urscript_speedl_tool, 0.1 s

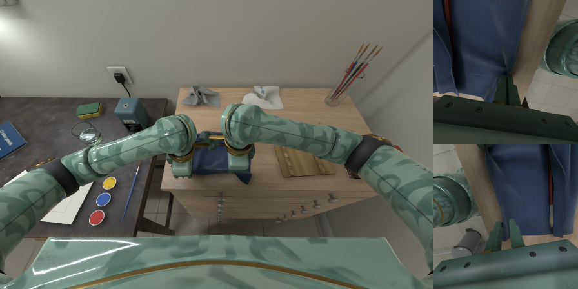R 53 466 212, 0 100 0, 0 0 100, 16. L -92 497 210, -1 100 0, -1 0 -100, 2. Base. Head 0 58. Camera 1339, 0 85 53, 100 0 0

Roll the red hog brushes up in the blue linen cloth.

speedl(in_tool([0.012, 0.155, -0.019, -0.01, 0.00, -0.04]), a=5) # right
rq_move(229) # right
speedl(in_tool([0.000, 0.000, 0.000, 0.00, 0.00, 0.00]), a=5) # left
rq_move(249) # left
set_base([0.000, 0.000, 0.00])
set_head([0.00, 0.00])
